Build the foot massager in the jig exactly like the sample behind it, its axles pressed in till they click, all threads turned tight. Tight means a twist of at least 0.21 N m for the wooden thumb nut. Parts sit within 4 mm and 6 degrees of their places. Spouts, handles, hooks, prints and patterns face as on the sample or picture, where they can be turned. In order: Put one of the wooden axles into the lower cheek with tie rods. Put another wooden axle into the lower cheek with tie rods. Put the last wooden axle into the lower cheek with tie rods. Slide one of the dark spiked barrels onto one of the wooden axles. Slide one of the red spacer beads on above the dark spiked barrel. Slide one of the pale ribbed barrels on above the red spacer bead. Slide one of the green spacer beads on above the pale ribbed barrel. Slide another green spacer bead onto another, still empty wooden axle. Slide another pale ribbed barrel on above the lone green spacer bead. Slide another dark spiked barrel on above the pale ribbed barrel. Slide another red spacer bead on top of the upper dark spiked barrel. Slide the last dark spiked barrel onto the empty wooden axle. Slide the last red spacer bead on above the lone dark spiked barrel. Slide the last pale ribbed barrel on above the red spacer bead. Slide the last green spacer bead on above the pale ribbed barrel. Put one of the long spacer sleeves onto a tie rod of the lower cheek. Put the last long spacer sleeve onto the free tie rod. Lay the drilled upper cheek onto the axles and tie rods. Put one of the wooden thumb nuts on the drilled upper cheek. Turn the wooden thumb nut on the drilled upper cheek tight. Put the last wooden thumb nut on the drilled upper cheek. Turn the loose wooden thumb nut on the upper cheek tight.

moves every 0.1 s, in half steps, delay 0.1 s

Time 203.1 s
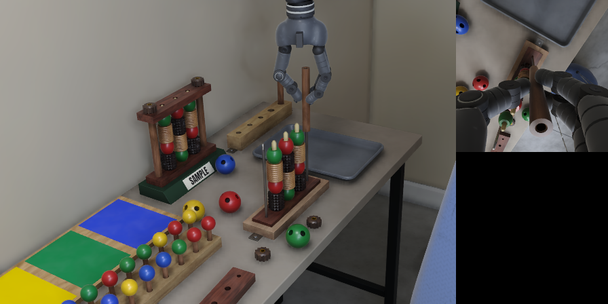C527 R526652603502600498598497481005t500487676i515513678m485516677e627534631

R501588498t500504498i500497499
R501584498m500496498e474544526
R499572498t500505498e478536520
R499560496i500497499m500495498
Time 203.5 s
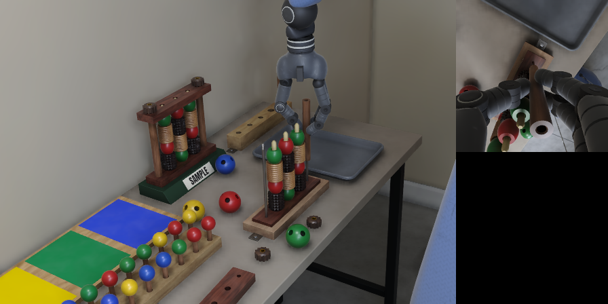C527 R526671603503600498598497481004t500487676i515512678m485516677e621543637

R501550498
R501540498t500502499i500498499m500497499
R501526498
R499516498
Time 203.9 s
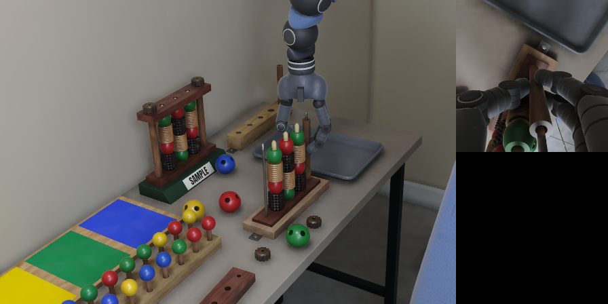C527 R526682603502600498598497481005t500487676i515512678m485516677e617549640

Rt500503499i500499500
hold
hold
Rt500502500i500499500m500498500
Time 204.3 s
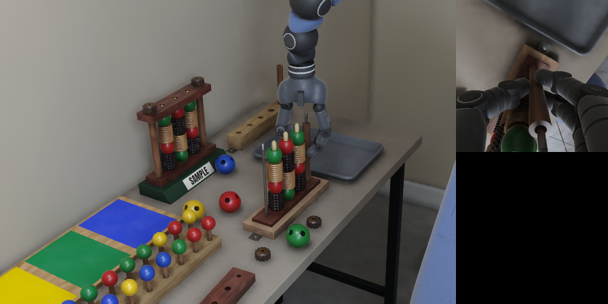C527 R526683603502600498598498481005t500487676i515512678m485516677e617551641

Rt500499500m500499500
R499496498t500498500i500501500m500501500
Rt500497500i500503500m500503500
R499496496t500496500i500505500m500504500
R501494496t500491500i500510500m500508500
